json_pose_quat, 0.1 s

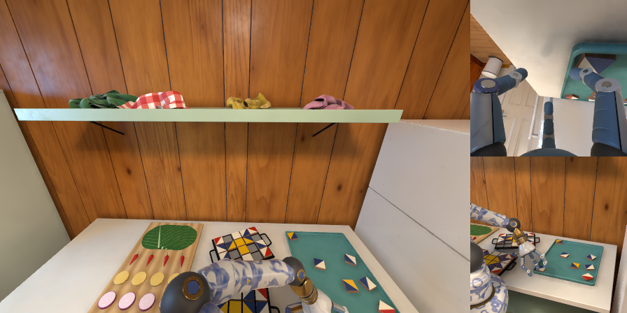R 356 -148 60, -15 -57 -81, 86 -48 18, 77, tips 0 -47 147, 40 23 147, -40 23 147. Base. Camera 33 154 768, 94 3 -35, 4 -100 0
{"arm": {"position": [0.356, -0.148, 0.060], "rotation": [0.224, 0.833, 0.458, -0.215], "gripper": 0.077, "thumb": [0.000, -0.047, 0.147], "index": [0.040, 0.023, 0.147], "middle": [-0.040, 0.023, 0.147]}, "base": [0.000, 0.000, 0.000]}

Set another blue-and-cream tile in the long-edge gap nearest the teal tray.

{"arm": {"position": [0.359, -0.149, 0.055], "thumb": [0.000, -0.046, 0.147]}}
